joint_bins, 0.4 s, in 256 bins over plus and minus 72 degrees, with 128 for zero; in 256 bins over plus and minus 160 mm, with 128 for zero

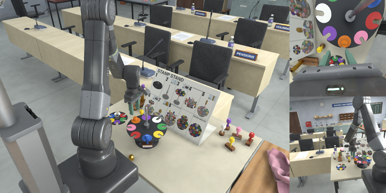R joints -34 35 110 0 35 111, 404 151 137, 0 0 -100, -97 -23 0, 48. Torso joints 524. Base. Camera -223 -562 850, 59 59 -55, 70 -71 -2

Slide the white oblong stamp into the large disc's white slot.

123 138 109 128 138 61 110 128 128 128 128
